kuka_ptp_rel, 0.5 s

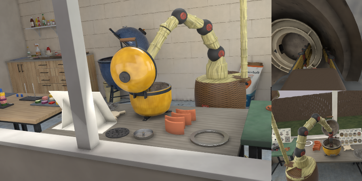R joints 18 25 29 86 4 36 -135, 623 -180 96, 7 2 -100, 92 40 7, 42. Torso joints 193. Base. Camera 1833 1170 671, -62 -74 -25, -75 66 -11

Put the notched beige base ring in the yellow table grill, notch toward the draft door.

PTP_REL {A1 -0.04, A2 0.93, A3 0.40, A4 -0.39, A5 0.05, A6 -0.93, A7 -0.03}
GRIP(32.4)
